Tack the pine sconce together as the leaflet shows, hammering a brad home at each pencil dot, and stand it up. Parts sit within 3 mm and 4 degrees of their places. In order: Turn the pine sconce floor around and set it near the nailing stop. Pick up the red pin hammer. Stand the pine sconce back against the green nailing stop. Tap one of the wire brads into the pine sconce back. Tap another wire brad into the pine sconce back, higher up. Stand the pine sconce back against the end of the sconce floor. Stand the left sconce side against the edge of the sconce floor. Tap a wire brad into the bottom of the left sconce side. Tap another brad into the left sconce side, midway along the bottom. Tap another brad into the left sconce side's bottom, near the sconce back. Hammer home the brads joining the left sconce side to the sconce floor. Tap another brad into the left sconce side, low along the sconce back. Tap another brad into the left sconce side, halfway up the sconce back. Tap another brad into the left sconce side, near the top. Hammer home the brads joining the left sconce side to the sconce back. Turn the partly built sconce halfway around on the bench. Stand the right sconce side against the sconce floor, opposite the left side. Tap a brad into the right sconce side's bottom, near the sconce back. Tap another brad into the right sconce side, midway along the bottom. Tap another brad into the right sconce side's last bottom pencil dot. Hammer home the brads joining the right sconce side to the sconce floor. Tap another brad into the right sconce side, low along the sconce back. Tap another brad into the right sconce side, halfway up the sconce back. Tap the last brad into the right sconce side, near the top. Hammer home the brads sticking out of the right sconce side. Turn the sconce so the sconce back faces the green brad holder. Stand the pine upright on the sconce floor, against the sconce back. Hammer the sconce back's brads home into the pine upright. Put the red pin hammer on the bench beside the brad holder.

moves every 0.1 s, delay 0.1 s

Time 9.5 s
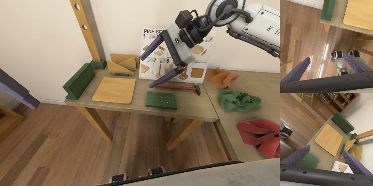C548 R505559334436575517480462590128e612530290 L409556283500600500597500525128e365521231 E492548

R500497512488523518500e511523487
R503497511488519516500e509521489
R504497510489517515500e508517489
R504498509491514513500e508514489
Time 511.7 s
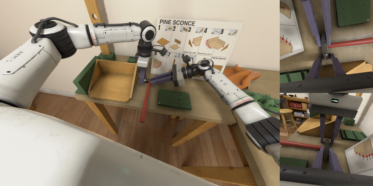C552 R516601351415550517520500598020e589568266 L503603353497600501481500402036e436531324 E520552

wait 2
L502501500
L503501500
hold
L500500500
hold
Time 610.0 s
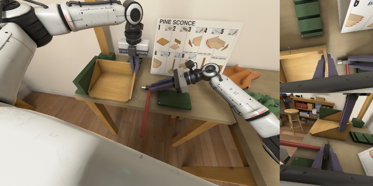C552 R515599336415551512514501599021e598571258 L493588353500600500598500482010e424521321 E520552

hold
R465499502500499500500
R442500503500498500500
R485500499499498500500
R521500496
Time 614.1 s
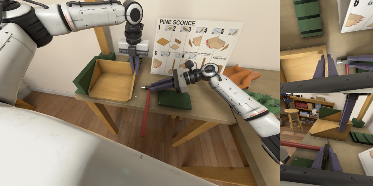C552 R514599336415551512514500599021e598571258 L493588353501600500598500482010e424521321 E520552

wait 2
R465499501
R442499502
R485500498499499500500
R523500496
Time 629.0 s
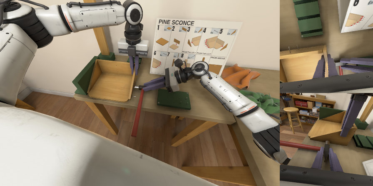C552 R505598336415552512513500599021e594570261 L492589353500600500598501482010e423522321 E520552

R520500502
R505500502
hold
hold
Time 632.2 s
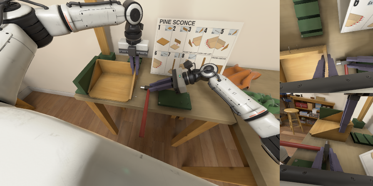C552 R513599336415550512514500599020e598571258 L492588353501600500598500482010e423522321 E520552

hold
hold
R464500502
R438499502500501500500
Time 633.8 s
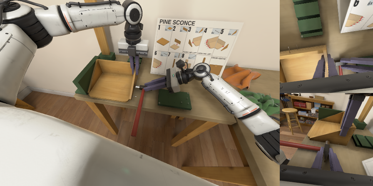C552 R506599337415551514516499599020e595571260 L493589353501600500598499482010e424522321 E520552

hold
R498500500499500500500
hold
hold
R516499499 L497501500
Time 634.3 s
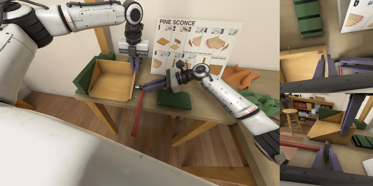C552 R505599337415551513515500599020e595571260 L493588353500600500598500482010e424522321 E520552

R531499498500500500500 L497502500
R525499499
hold
hold
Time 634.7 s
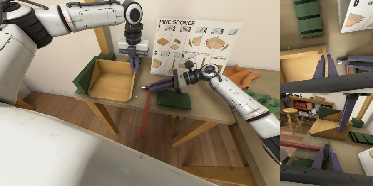C552 R514599336415551513515500599020e598571257 L493588353501600500598499482010e424522321 E520552

hold
hold
R464500501
R439500502499499500500
R481499498
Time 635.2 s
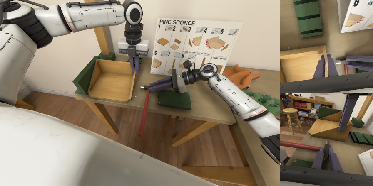C552 R508599337415551513515500599020e596571259 L492589353500600500598500482010e423522321 E520552

R524499496 L498502500
R532501498 L497502501
R521499501 L497502500
R506500502
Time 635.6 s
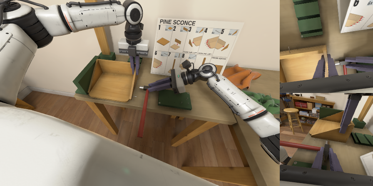C552 R513599336415551512514500599020e598571258 L493588353501600501598499481010e424522321 E520552

hold
L496502501499500501500
hold
hold
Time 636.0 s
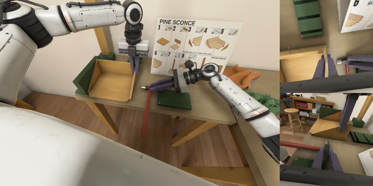C552 R514599336415551512514500599020e598570258 L493588353501600500598499482010e424522321 E520552

R463499502
R437499502
R480499498
R524499496 L498502500
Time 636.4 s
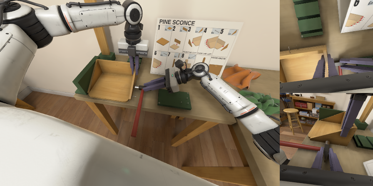C552 R504599337416553512515501599021e593570262 L492589354500600500598500482010e424522321 E520552

R531502499 L497502500
R521499501 L497502500
R506499502
R502499501
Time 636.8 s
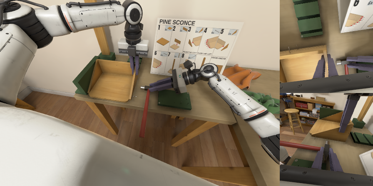C552 R513599336415551512514500599020e598571258 L493588353501600500598499481010e424522321 E520552

hold
hold
R463500502
R437500502
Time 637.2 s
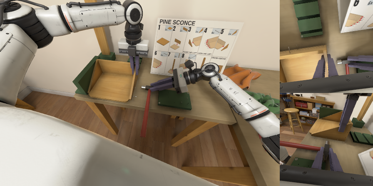C552 R514599336415551512514500599020e598570258 L493588353501600500598499481010e424522321 E520552

R480500498
R524499496 L498502500
R532501499 L497502501
R522500501
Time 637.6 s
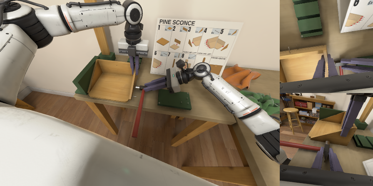C552 R509599336415552512514500599020e597571259 L493588353501600500598499481010e424522321 E520552

R506500501
hold
hold
R462500502
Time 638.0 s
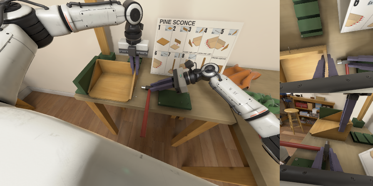C552 R514599336415551512514500599020e598571258 L493589353501600500598499481010e424522321 E520552

R436500503500499499500
R480499499
R524499496 L498502500
R532501498 L497502500
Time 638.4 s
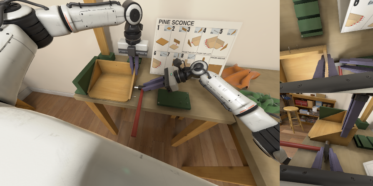C552 R504599336416553511513500599021e594570262 L492589353500600500598500482010e423522321 E520552

R522500501 L497502500
R506500502
hold
hold
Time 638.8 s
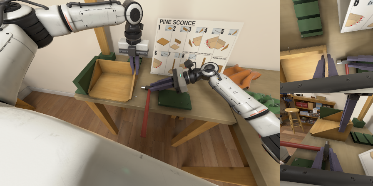C552 R514599336415552512514500599020e598570258 L493588353501600500598499481010e424522321 E520552

hold
R464500501
R439500502
R480499498499501500500
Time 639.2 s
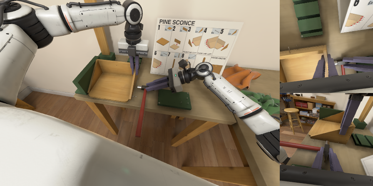C552 R504599336415552511514500599021e595570260 L492589353500600500598500482010e424522321 E520552

R524499496 L498502500
R532501499
R522499501
R506499501
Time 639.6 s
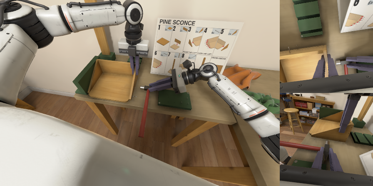C552 R513599336415551512514500599020e598570258 L492589353500600500598500481010e424522321 E520552

hold
hold
hold
R463500502
R437500502499500499500
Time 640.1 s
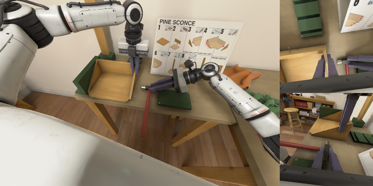C552 R514599336415552512515500599020e598570258 L493589353501600500598499481010e424522321 E520552

R480499498
R497501500499499502500 L499500500500500501500
hold
R498500500
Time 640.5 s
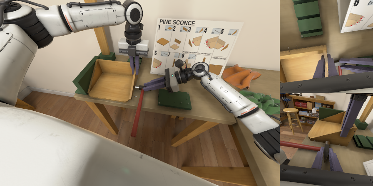C552 R505599337415552512514501599020e594570261 L493588353500600500598500482010e424522321 E520552

hold
hold
R517499499500501500500 L497501500
R532499498 L497502500
R526499498
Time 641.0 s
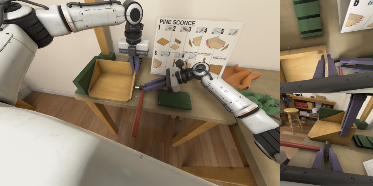C552 R508599336416552512515500599020e596570260 L493588353501600500598499482010e424522321 E520552

R508499499
R500499500499500499500
hold
hold
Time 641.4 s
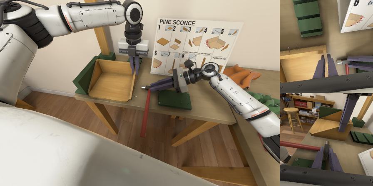C552 R514599336416553513515500599020e599570258 L493589353501600500598499482010e424522321 E520552

R484501501500499502500
R470502502500498503500
R473502502
R483501502500500501500
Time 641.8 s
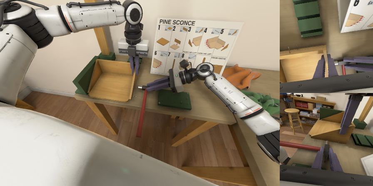C552 R508599336414551511513501599020e595571260 L493589353501600500598499482010e424522321 E520552

R487501501500500502500
R482500501500500503500 L497502501
R477500501501500504500
R473499501501500505500
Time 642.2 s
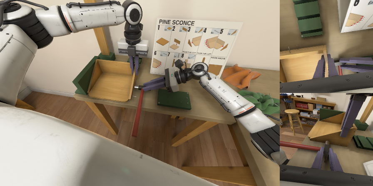C552 R504599337414550511513501599020e592571262 L492589354500600500598500482010e423522321 E520552

R471499501 L497502500
hold
hold
hold
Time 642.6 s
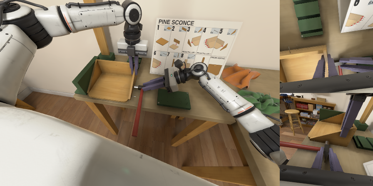C552 R503599337414550511513500599020e591571262 L491589354500600500598500482010e422522321 E520552

hold
hold
hold
R472499500 L497502500
hold
hold
hold
hold
L497502500
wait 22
R472499500
hold
hold
hold
R474500500
R485500500500500502500
R499500499499500500500
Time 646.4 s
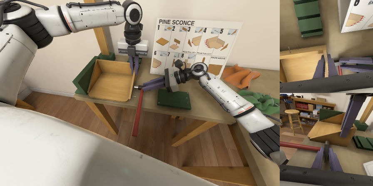C552 R504599337414550511513500599020e592571262 L492589354500600500598500482010e423522321 E520552

R517496497499500499500
R532492496
R527492498 L496502501
R510497499499500500500
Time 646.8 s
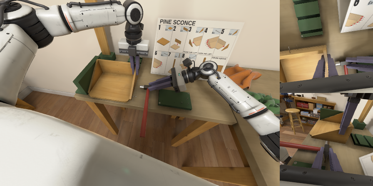C552 R513597336415551511513500599020e597570259 L493588353501600500598499481010e424522321 E520552

hold
hold
R502491499499500501500 L496502501
R507482500499501502500
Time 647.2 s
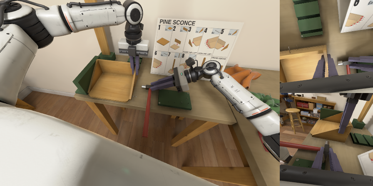C552 R515596336415551511513500599020e598569259 L493589353501600500598499482010e424522321 E520552

R511484508
R512492518
R509497529
R505499535500500500500
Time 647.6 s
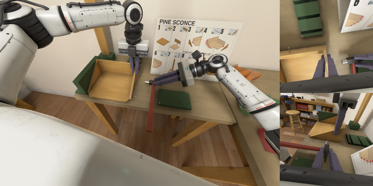C552 R519591341414550511513501599020e598566261 L493589353501600500598499482010e424522321 E520552

R501499523
hold
R500500501
hold
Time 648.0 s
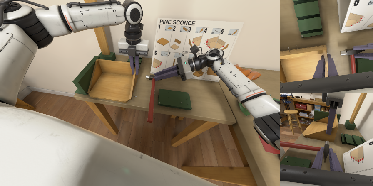C552 R520591349414550511513500599020e591562268 L493589353501600500598499482010e424522321 E520552

R500502500
R501512500
R501522501
R500520501
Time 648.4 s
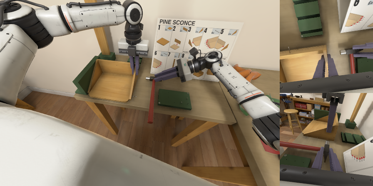C552 R521595349414550511513500599020e591563267 L493589353501600500598499482010e424522321 E520552

R500512500500500500510
R500506499
hold
hold
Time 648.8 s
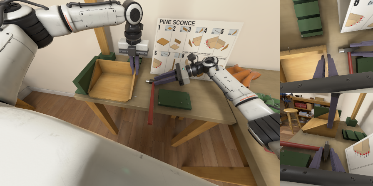C552 R521599349414550511513500599030e589565267 L493589353501600500598499482010e424522321 E520552

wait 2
R503498501
R505497500
R506501501
R505505502
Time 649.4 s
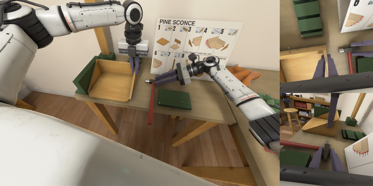C552 R522599349414550511513500599030e590565267 L493589353501600500598499482010e424522321 E520552

R501505503500502500500
R497503503500503500500
R495502502500504500500
R494501502500504500500
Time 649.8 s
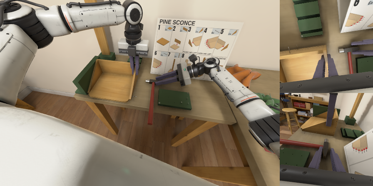C552 R523600350414550513515500599030e590566267 L493589353501600500598499482010e424522321 E520552

hold
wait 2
R499500500500500500469
hold
hold
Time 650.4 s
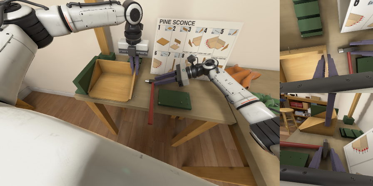C552 R521601350415550516519500598030e591567265 L493589353501600500598499482010e424522321 E520552

hold
R500501501
hold
hold
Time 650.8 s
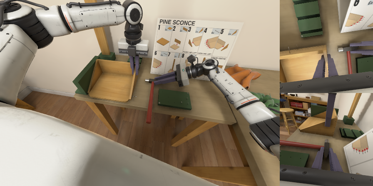C552 R521601351415550516519500598020e591567265 L493589353501600500598499482010e424522321 E520552

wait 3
R500498501
R500495501
R499489500
R499485500
R499489500
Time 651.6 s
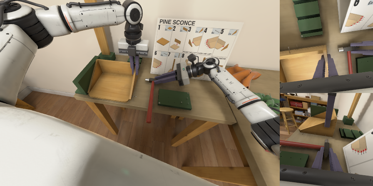C552 R521599351415551517519499598020e592566265 L493589353501600500598499482010e424522321 E520552

R499495500499500501500
hold
hold
R495495485499502500500
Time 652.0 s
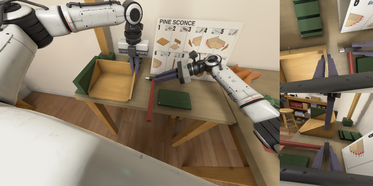C552 R521596351415550517519499598020e592565266 L493589353501600500598499482010e424522321 E520552

R490493469499503500500
R488496459
R487499456
R486501455498499501500
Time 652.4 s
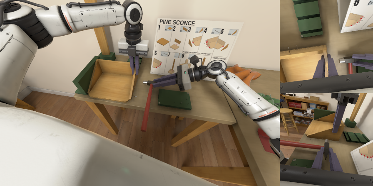C552 R517594337416551520522499597020e601569256 L493589353501600500598499482010e424522321 E520552

R486503457
R490512469
R495521484
R498516494
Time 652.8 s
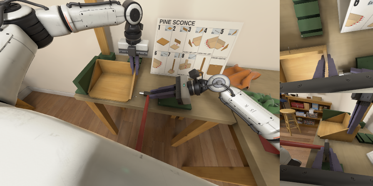C552 R513598322416551519522499598020e608572246 L493589353501600500598499482010e424522321 E520552

R494505499499500500500
R469500501
R452500501
R486499498
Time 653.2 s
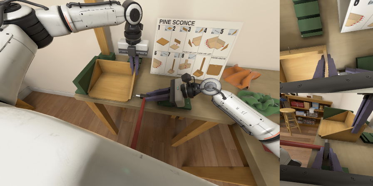C552 R507601322417552519522500597021e605574247 L492589353500600500598500481010e423522321 E520552

R513500496
R518501500 L497502501
R512500503
R502500501 L496502501
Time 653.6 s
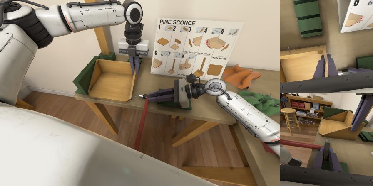C552 R512601321416550519522500598020e608574244 L492588353501600500598499481010e423522321 E520552

hold
hold
hold
R469499502499498500500
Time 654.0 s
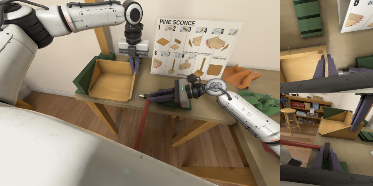C552 R512601321416551519522500598020e608574244 L493589353501600500598499481010e424522321 E520552

R448499502499496500500
R486499499499497500500
R514500495
R519500497 L497502501
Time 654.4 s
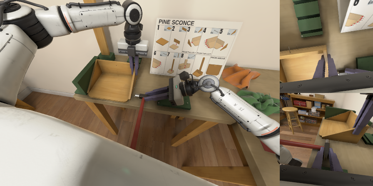C552 R507600321416552516518500598020e605573249 L492589353501600500598499482010e424522321 E520552

R514499501 L497502500
R502499502
hold
hold
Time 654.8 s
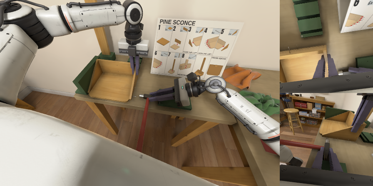C552 R512600321415551516518500598020e607574246 L493588353501600500598499481010e424522321 E520552

R468500501
R446500501
R486499498
R516500495
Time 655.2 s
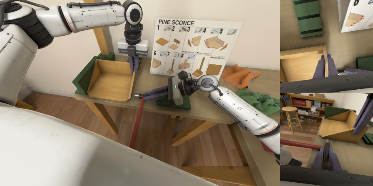C552 R505600322417554516518500598020e603573250 L491589354499600500598501481010e423522322 E520552

R520501498 L497502501
R514500501 L497502501
R502499502
hold
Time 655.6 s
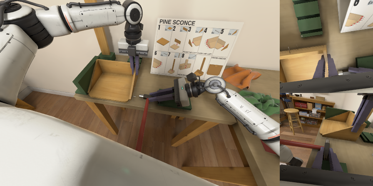C552 R512600321415551516518500598020e607574246 L493588353501600500598499481010e424522321 E520552

hold
hold
R468499501499499500500
R446499502499498501500
R486499499
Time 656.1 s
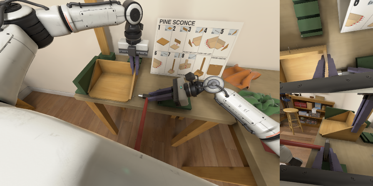C552 R507600321415551515518500598020e604574249 L492589353500600500598499481010e424522321 E520552

R517499495
R522500498 L497502501
R515500501 L497502500
hold
